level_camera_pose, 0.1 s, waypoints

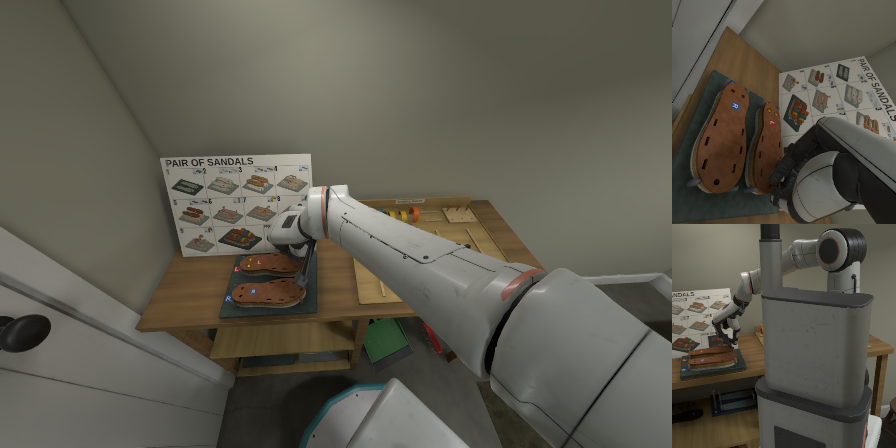R -94 512 373, 17 96 24, -90 4 44, 0, tips 21 55 177, 34 75 179, 9 77 178, -14 60 82, -31 58 75. Base. Head 43 46. Camera 1389, 0 72 69, 100 0 0
R477628343517596524410504544000t500500500i500500500m500500500r500500500l500500500 B500500500 E500500

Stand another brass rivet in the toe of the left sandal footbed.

R477629343517596524410504544000t500506498i499498499m500496498r500500499 E498500
